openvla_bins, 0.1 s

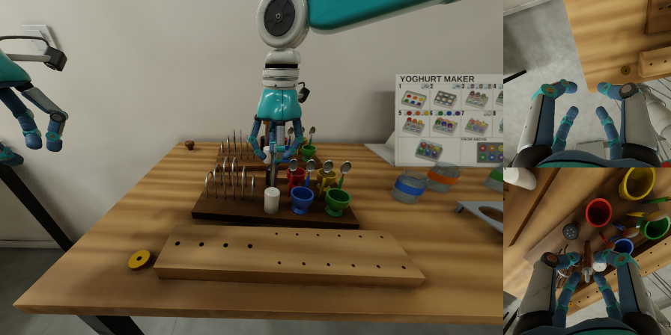R 48 -28 360, 0 86 50, 3 50 -86, 33, tips 0 -23 123, 23 0 123, 0 23 123, -23 0 123. L -312 -27 235, 0 87 50, 86 -25 44, 44, tips 0 28 123, 28 0 123, 0 -28 123, -29 0 123. Base. Head 0 30. Camera 284, 0 -86 -50

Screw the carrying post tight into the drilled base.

128 128 128 128 93 108 53 128 128 129 130 128 129 128 130 129 126 128 129 128 128 128 128 128 128 88 128 128 128 128 128 128 128 128 128 128 128 128 128 128 128 128 128
